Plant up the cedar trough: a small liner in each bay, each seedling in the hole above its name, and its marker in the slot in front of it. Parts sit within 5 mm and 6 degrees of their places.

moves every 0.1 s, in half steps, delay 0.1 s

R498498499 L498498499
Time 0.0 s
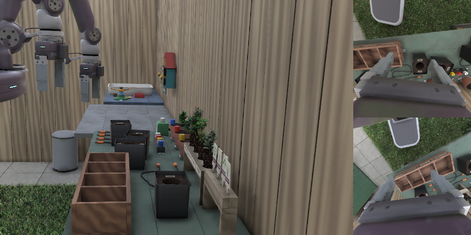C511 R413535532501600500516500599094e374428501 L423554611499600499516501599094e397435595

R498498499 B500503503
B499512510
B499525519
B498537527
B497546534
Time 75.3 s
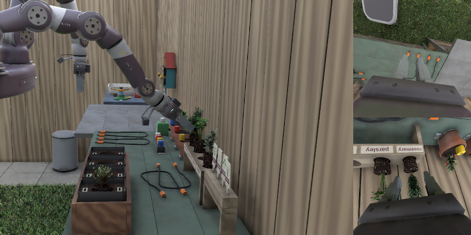C511 R516576608570564530460500592060e431488572 L391559705500600499486500599024e372442675

hold
R499498496
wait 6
R499498496
hold
hold
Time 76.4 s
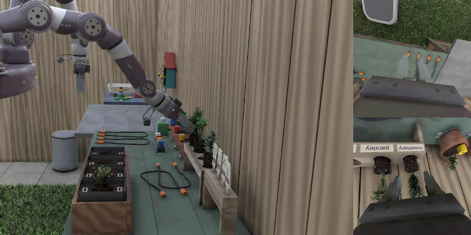C511 R517576608571564530460501592060e431489571 L391559705500600499486501599024e372442675

hold
R508504501
R518512504
R525520508502500500500
R529522510
R525520508
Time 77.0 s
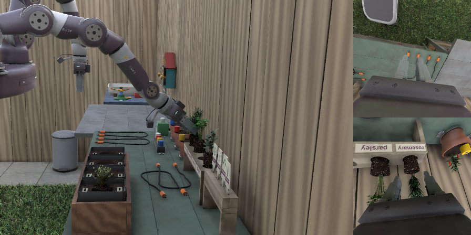C511 R521579609570564530460500592060e432495572 L391559705500600499486501599024e372442675

R517516506500500500500
R510508503
R504502501
hold
R498500498
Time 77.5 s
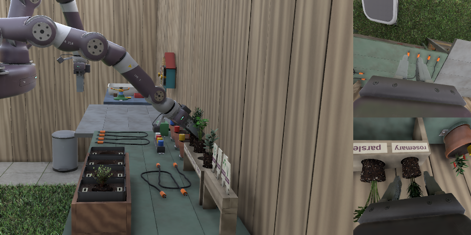C511 R526583611570564530460500592060e433504572 L391559705500600499486501599024e372442675

hold
R498498498500500500497
R498496498500500500496
hold
hold
hold
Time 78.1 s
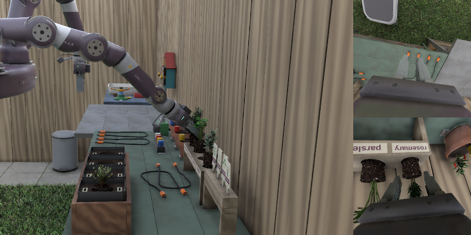C511 R526583611570565530460500592060e433505572 L391559705500600499486501599024e372442675

hold
R498498498500500500497
hold
R496498497500500500497
hold
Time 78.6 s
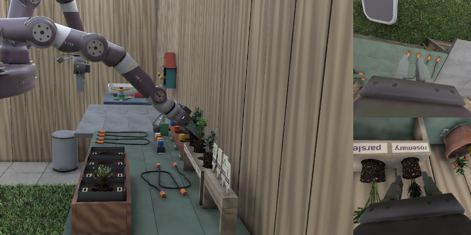C511 R526583611570565530460500592050e433505572 L391559705500600499486501599024e372442675

R498498498500500500497
hold
R498498498502500500497
hold
hold
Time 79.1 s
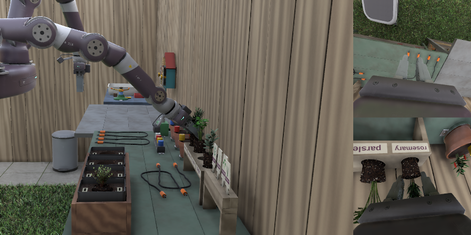C511 R526583611570565530460500592045e433505572 L391559705500600499486501599024e372442675

R496498497500500500500
hold
hold
R496482497
R496466497
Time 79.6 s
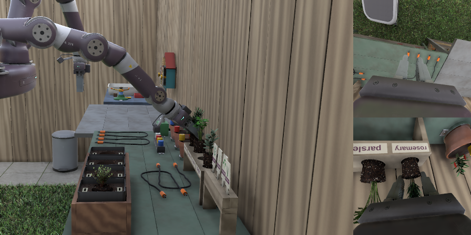C511 R526583611570565530460500592045e433505572 L391559705500600499486501599024e372442675

R492452497
R479454491
R456466480
R434480469
R417486458
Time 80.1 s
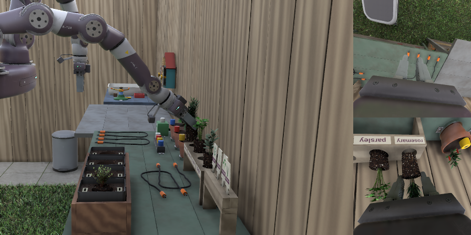C511 R517573607570564530460500592045e431486571 L391559705500600499486501599024e372442675

R410488451500502500500
R413490441500504500500
R419492430500506500500
R426496421500506500500
R433498414500506502500
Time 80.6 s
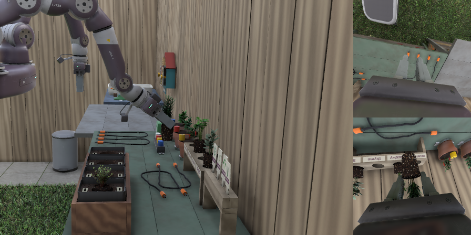C511 R496571593572564528463500593045e426473567 L391559705500600499486501599024e372442675

R440498409500506502500
R444500407
R447500406
R445500405500498500500
R444500407498492500500
